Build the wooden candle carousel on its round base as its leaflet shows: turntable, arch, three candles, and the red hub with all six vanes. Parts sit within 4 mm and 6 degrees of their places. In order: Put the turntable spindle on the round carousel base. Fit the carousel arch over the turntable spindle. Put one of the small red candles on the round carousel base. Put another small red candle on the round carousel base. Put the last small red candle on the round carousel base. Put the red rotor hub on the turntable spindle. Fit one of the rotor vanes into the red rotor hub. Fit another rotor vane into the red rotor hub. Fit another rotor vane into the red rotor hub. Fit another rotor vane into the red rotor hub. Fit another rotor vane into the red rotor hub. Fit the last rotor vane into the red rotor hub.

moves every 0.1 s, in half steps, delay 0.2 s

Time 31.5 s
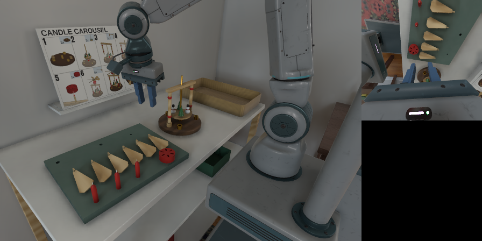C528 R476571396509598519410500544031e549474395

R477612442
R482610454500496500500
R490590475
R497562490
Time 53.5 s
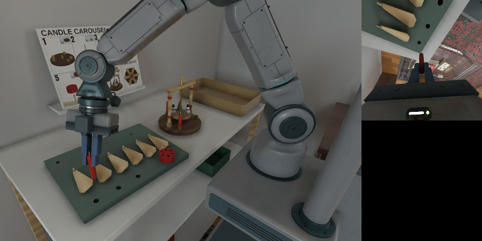C528 R450581356492594467597500475012e533481390

R569404534500534498500
R582424547500536500500
R593446562500534500500
R596468575500534498500
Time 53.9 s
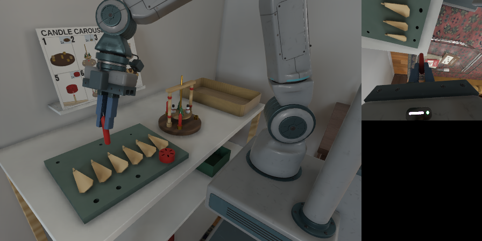C528 R463558362484594469588500453012e558472387

R593484584500534498500
R591500590500534498500
R588512596500534498500
R582522599502536498500
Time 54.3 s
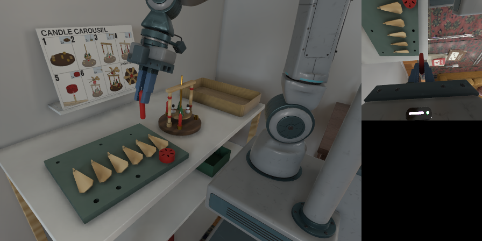C528 R483551378477594474574500432012e582470381

R577528603502536500500
R573534607502534500500
R567538610502534498500
R561544612500534498500
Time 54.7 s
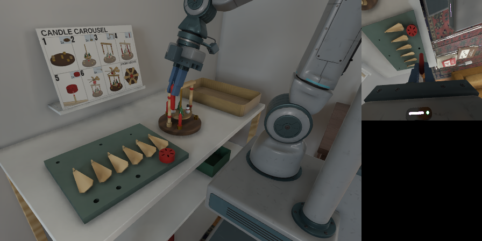C528 R500555399470594481554500416012e594471376

R556548613500536498500
R552550615502536498500
R548552617502534498500
R542556616502534500500
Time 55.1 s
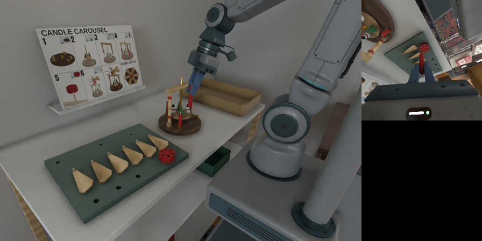C528 R513564423467594489530499405012e591471377

R536560618502534500500
R530564619502534498500
R524566618502532498500
R516570618502526500500
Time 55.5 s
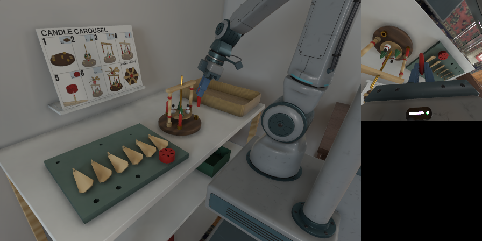C528 R522575447465594497505499400012e578470389

R510574615502520500500
R499578606502514498500
R492580588500510498500
R491570557
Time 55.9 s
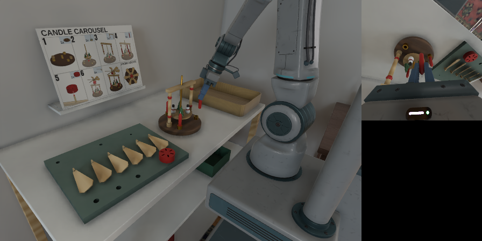C528 R525589471466594504487499401012e560475410

R493554530502502500500
R497532510
hold
hold
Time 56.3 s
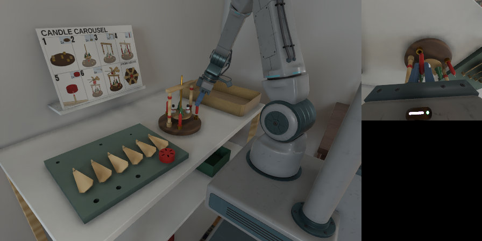C528 R523601481466594505484500401012e554480422

hold
R500504502
R501508506498498502500
R501510506
R500512504
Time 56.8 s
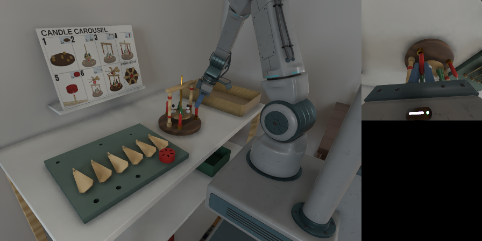C528 R523602482466594505484500401012e553481423

R500512500
R500512500
R500512500
R500514500
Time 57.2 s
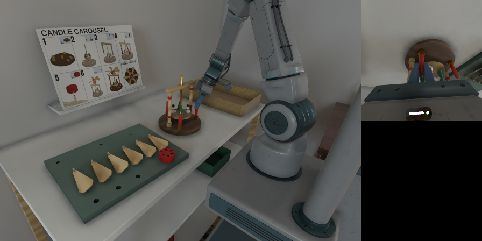C528 R524604482465594504484499401012e553482424

R500514500
R500512500
R500512500
R500512500
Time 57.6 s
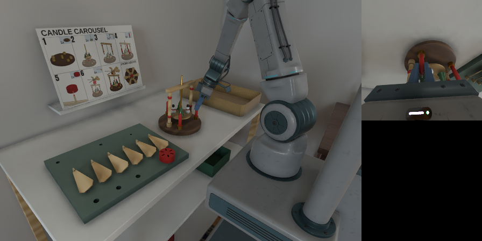C528 R524606482465594504484499401012e552483426

R500510500
R500502500
hold
hold
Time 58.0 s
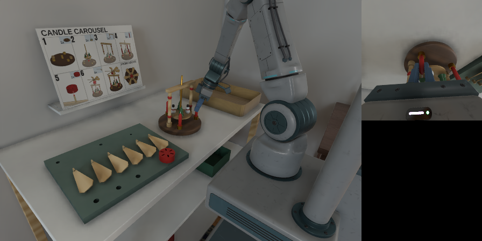C528 R524608482465594505485499401012e552483427

hold
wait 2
R500502500500500500510
hold
hold
